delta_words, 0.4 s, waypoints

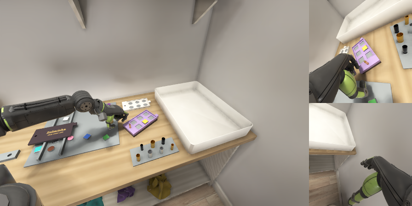R 418 302 126, 0 100 0, 39 0 92, 96, tips 15 -12 123, 21 106 124, 4 106 125, -13 107 122, -28 104 102. L -181 474 437, 0 100 0, -70 0 -71, 23, tips 17 -21 106, 17 -73 107, 6 -44 74, -10 -40 66, -21 -39 59. Base. Camera 545, 0 61 79, 100 0 0

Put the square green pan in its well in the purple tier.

R tipaway 0 L left 66 down 38 near 36 cw 1 open 1t500501501i500500501m500500499r500500500l500500499 B500499500
